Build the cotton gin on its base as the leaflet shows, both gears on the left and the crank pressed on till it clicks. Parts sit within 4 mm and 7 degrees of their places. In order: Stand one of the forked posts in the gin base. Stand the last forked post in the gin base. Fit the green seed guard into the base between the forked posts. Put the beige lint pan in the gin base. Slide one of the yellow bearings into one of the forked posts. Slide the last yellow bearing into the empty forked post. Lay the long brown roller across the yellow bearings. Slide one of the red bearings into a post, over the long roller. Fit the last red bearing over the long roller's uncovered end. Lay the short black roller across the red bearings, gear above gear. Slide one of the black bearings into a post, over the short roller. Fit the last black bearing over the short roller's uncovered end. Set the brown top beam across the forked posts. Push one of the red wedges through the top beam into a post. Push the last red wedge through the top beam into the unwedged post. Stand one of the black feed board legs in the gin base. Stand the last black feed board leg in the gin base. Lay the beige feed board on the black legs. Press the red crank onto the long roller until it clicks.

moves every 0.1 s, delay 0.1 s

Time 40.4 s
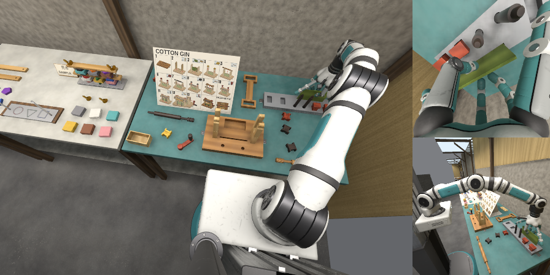C564 R647692409500600500515500599028t500478646i613463629m513518647r487518647l387464629e596593328

Rt500504501m496495500r503495500
Rt500505500m496495500r503495500
Rt500506499m496495499r504495499
Rt500506499m496495499r504495499
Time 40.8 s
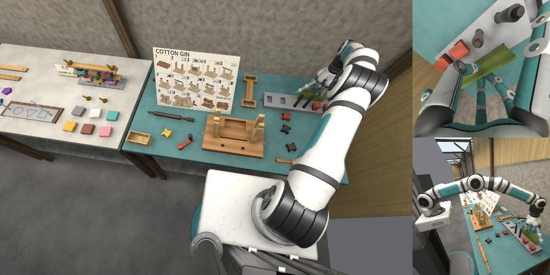C564 R647692409500600500515500599014t500484647i613463629m509512647r491512647l387464629e596593328

Rt500505500m497495500r504495500
Rt500504500m497496500r503496500
Rt500499500m496495501r504495501
Rt500504497m496496496r504496496l501500501
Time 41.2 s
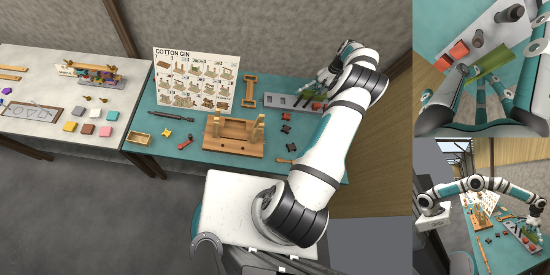C564 R647692409500600500515500599006t500489647i613463629m507508648r493508648l387464629e596593328

Rt500512493i497501502m492491492r508491492l505501504
Rt500519488i494502505m489487487r511487487l506502505
Rt500519488i494502505m488486487r511486487l506502505
Ri494502505m488485488r512485488l506502505
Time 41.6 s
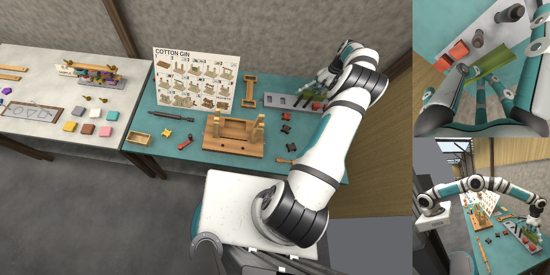C564 R647692409500600500515500599003t500490646i610464632m506507647r494507647l391464632e596593328

Ri494502505l506502505
Ri494502505l506502504
Rt500517489i494502504l506502504
R500495499i494502504l506502504
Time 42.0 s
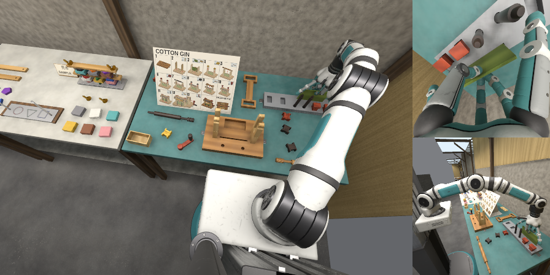C564 R647692409500600500515500599002t500490646i602467638m506507647r494507647l399467638e596593328

R500487499i495502503l507502504
R499477499i494502503l507502504
R499469499l507502504
R499470499i495501503l506502503
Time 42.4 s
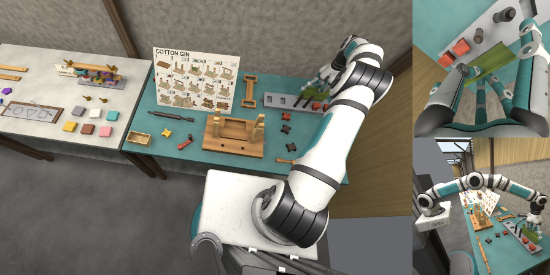C564 R647685409500600501515499599002t500490646i595469642m506507647r494507647l406469643e596590327

R500479499i495502502
R499489499
hold
R499498499
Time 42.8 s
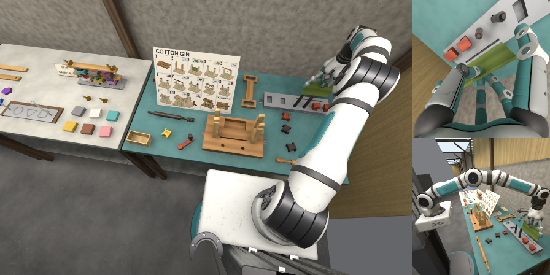C564 R647677409500600500515500599002t500490646i589471645m506507647r494507647l411471645e595585326

hold
hold
R498488497
R493475495
R482462489
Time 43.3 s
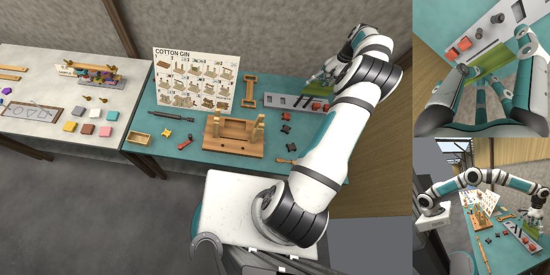C564 R646674409500600500515500599002t500490646i589471645m506507647r494507647l411471645e594584325

R470456482
R460456476
R453461473
R450466471
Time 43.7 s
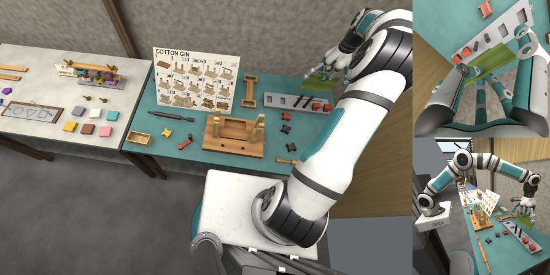C564 R632656401501600501515499599002t500490646i589471645m506507647r494507647l411471645e586563318

R448470470
R447473469
R446476468
R446479468
